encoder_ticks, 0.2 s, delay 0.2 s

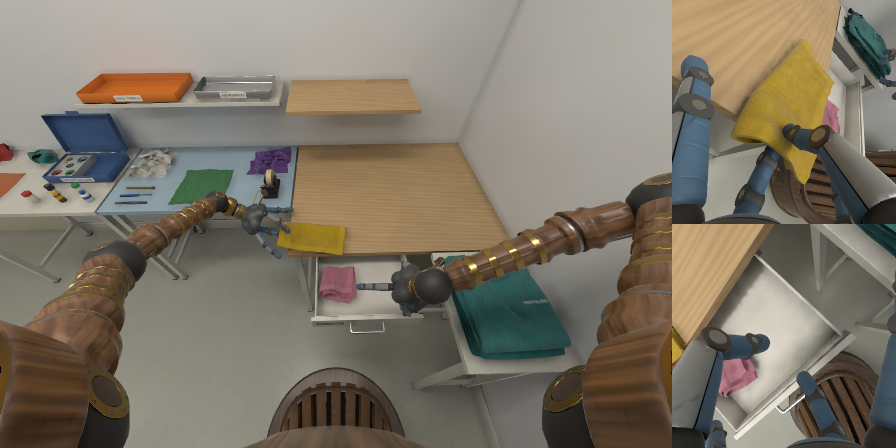R joints 50 88 -141 139 22 -69 -65, 450 -223 863, 37 -1 -93, -93 5 -37, 57, tips 0 -38 179, 146 0 157, 0 38 179, -144 0 159. L joints 46 60 -100 52 -49 71 -108, 722 213 818, -8 -82 -56, -5 -56 83, 3, tips 0 10 180, 123 0 175, -1 -12 181, -117 0 177. Torso joints 421. Base. Head 0 52. Camera 112 1 1659, 61 0 -79, 0 -100 0
2621,3048,441,3635,2303,1269,1305,57,0,-38,179,146,0,157,0,38,179,-144,0,159,2576,2727,915,2642,1486,2851,823,3,0,10,180,123,0,175,-1,-12,181,-117,0,177,421,0,0,2048,2048,2641

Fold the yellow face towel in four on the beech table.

2620,3048,441,3635,2304,1268,1305,57,0,-37,179,146,0,157,0,38,179,-146,0,158,2609,2797,856,2794,1412,2756,957,0,0,-21,158,129,0,170,0,33,145,-116,0,177,421,0,0,2048,2048,2641
